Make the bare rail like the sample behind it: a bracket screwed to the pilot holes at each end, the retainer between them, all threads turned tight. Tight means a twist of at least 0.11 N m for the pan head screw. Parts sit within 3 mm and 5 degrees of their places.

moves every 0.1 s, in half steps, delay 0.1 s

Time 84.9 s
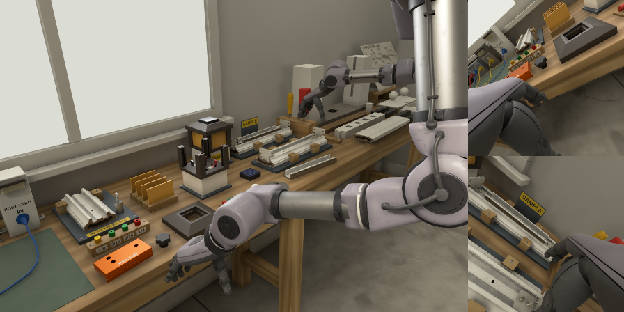C522 R582596592504600499433503574096t515488623i526605624m505607625r484607622l461600604e656536520 L480627393500600500584500446096t515512623i526395624m505394625r484394622l460398603e571553350

hold
R504480508500504500500t500507501i499495501m500497500r500497500l501497501
R509460516500510500500t500510501i499491501m500494500r501494500l501495503
R513436526502516502500t500512501i499489501m500491500r501491500l502493503
R515418531502518504500t500511500i499490500m500490500r501490500l501493503
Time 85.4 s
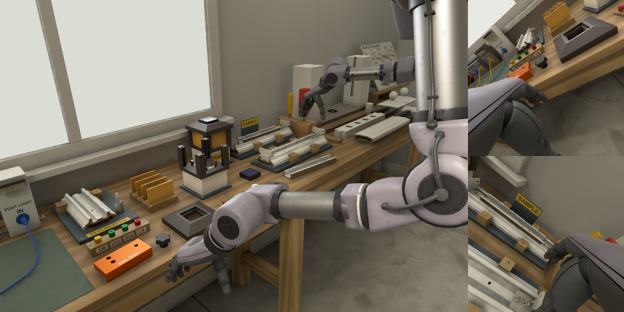C522 R584588595503600499438503579086t515498624i525596626m505601625r484600622l462595607e660532524 L480627393500600500584500446096t515512623i526395624m505394625r484394622l460398603e571553350

R517408535502520502500t500511500i499490500m500489500r501490500l502492503
R516404541502522502500t500506500i499490500m500489500r501489500l502492502
R508418550500514502500t500506500i500496500m500489500r501490500l501494501
R500436562500504502500i500497500m500495500r500495500
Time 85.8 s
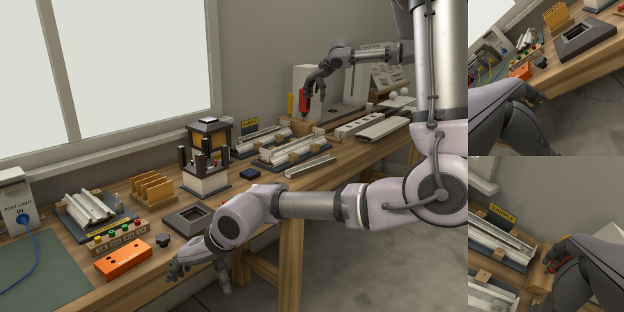C522 R587571603501600500449501586065t515507624i524585626m505589625r485589622l464585610e666516534 L481627393500600500584500446096t515512623i526395624m505394625r484394622l460398603e571553350

R491460578500492502500t500502500i500499500m500501500r500497500
R482476593500482500500t500505500i500497500m500501500
R476488593500476500500t500501500i500499500m500498500
R475494583502476500500t500503500i500499500m500498500r500499500
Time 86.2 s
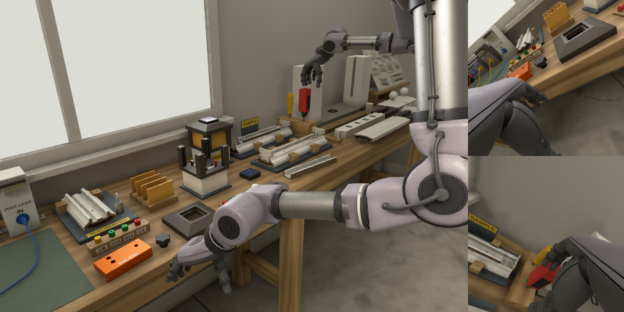C522 R584563620500600499443501582058t515512624i524583626m505586625r486584622l464584610e650519540 L481628393500600500584500446096t515512623i526395624m505394625r484394622l460398603e571553350

R480498565502482500500t500498500m500498500
R488498541502488500500m500499500
R495500520
hold
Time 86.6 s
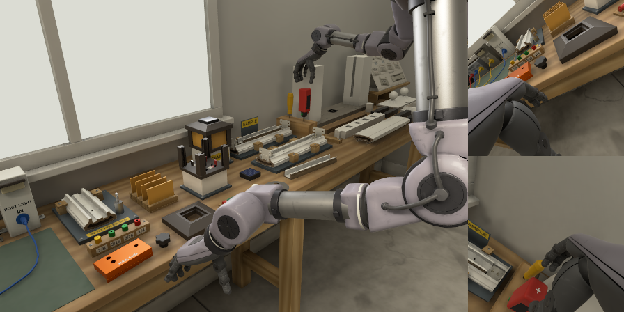C522 R581562632500600500433500574058t515511624i524583626m505584625r486584622l464584610e636519543 L480627393500600500584500446096t515512623i526395624m505394625r484394622l460398603e571553350

hold
hold
R502518500
R504538498500498500500
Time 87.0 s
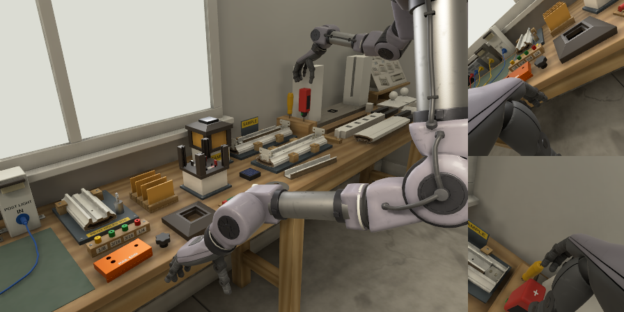C522 R581562632500600500433500574058t515510624i524583626m505584625r486584622l464584610e636520543 L480627393500600500584500446096t515512623i526395624m505394625r484394622l460398603e571553350

R504554496
R502558498
R500560500
R500560502
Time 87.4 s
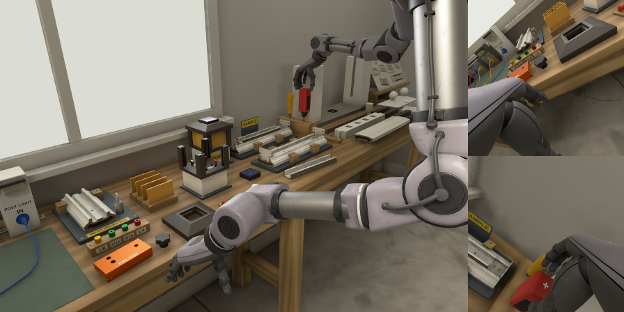C522 R582574632500600500432500574058t515510624i524583626m505584625r486584622l464584610e632523541 L480627393500600500584500446096t515512623i526395624m505394625r484394622l460398603e571553350

R498550500
R498536500
R500520500
hold
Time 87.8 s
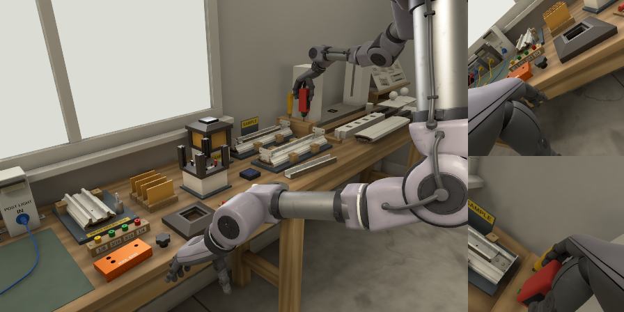C522 R581583632500600500432500574058t515510624i524583626m505584625r486584622l464584610e628525540 L480627393500600500584500446096t515512623i526395624m505394625r484394622l460398603e571553350

hold
hold
Rt500502500i500499500m500498500r500498500
Rt500505500i500495500m500495500r500495500l501496500
Rm500495500
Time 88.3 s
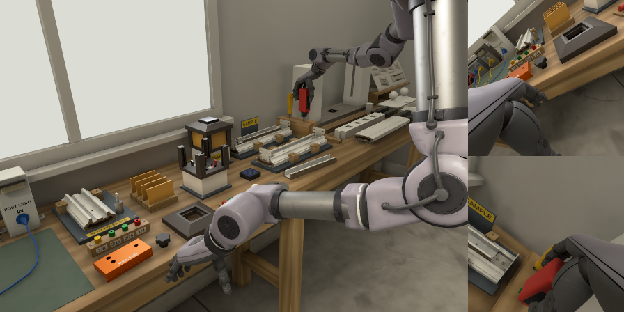C522 R582584632500600500432500574052t515513624i524580626m505581625r486581622l465582610e628525540 L480627393500600500584500446096t515512623i526395624m505394625r484394622l460398603e571553350

Rt500505500i500495500m500495500r500495500
Rt500504500i500495500m500495500r500495500l501497500
Rt500504500i499494500m500495500r500495500l501497500
Rt500504500i499494500m500495500r500495500
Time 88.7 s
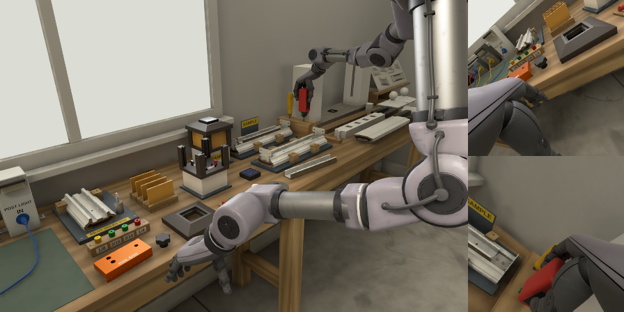C522 R582584632500600500432500574042t515517624i523575626m505575625r487575622l465578610e628525540 L480627393500600500584500446096t515512623i526395624m505394625r484394622l460398603e571553350

Rt500504500i499494500m500495500r500495500l501497500
Rt500499500i500499500m500495500r500495500
Rt500506499i500496499m500499499r501494500l501496500
Rt501520496i499490498m500497499l501494500
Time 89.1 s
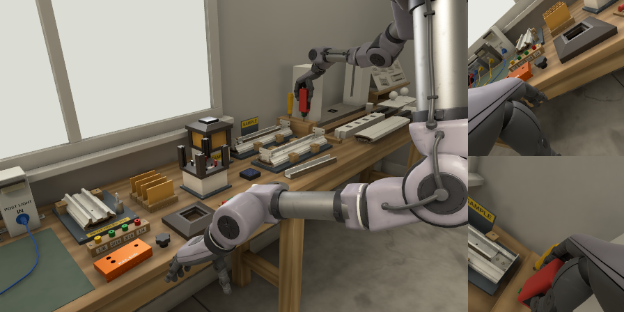C522 R582583632500600500432500574039t515517624i523572626m505571626r487570622l466575610e628525540 L480627393500600500584500446096t515512623i526395624m505394625r484394622l460398603e571553350

Rt503533491i499484496m500494498r500496499l502492500
Rt502527493i499487496m500494498r500496499
Rt502523494i499487497
hold
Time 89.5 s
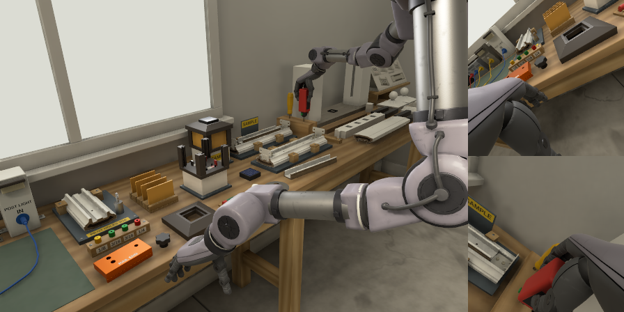C522 R582584632500600500432500574036t515520624i523571625m505572625r487570622l468567610e628525540 L480627393500600500584500446096t515512623i526395624m505394625r484394622l460398603e571553350

hold
R500478500
R500456500
R500434502t502525493i499486496
R500422502t502528492i499484496m500493498r500495498
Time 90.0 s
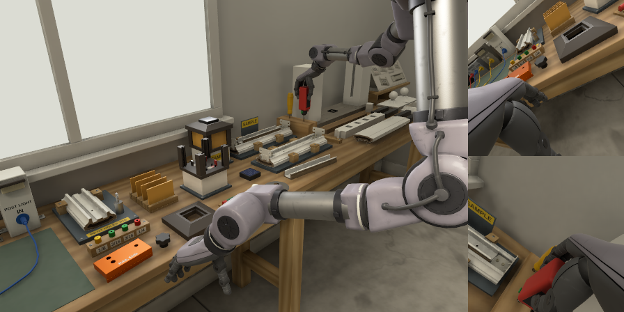C522 R582576632500600500433500574037t515520624i523571626m505572625r487570622l468567610e632523541 L481627393500600500584500446096t515512623i526395624m505394625r484394622l460398603e571553350

R500424498500502500500t502531490i499483495m500492497r500494498
R502434488500506500500t503533490i499482495
R505456464500516500500r500495499
R506480440498526500500
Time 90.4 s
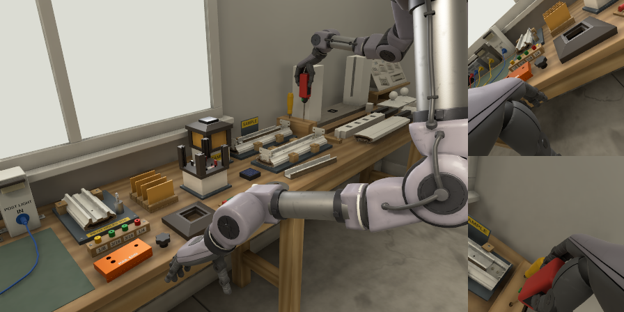C522 R582563630500600501435500576036t515520624i523571625m505572625r487570622l468567610e642521541 L480627393500600500584500446096t515512623i526395624m505394625r484394622l460398603e571553350

R507498422498534500500
R505498418500536500500
R505496420500536500500
R507498420498536500500
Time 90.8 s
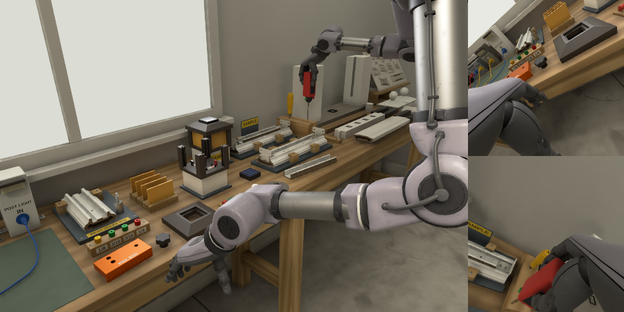C522 R583562614500600501455500589036t515520624i523571625m505572625r487570622l468567610e656521536 L481627393500600500584500446096t515512623i526395624m505394625r484394622l460398603e571553350

R507500426498534500500
R507504434498530500500
R508514454500518500500
R511526472500508500500
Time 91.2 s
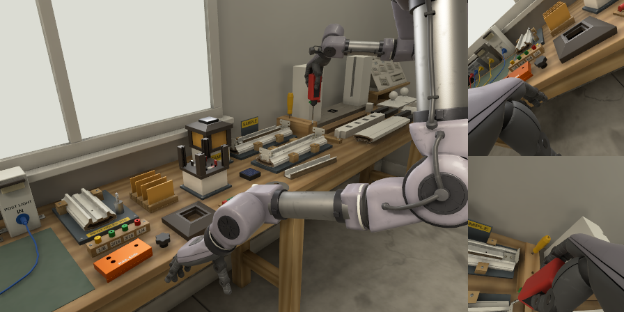C522 R585563598500600500477500597036t515520624i523571625m505572625r487570622l468567610e661524531 L480627393500600500584500446096t515512623i526395624m505394625r484394622l460398603e571553350

R511532482498504500500
R510528488
R506518494
hold
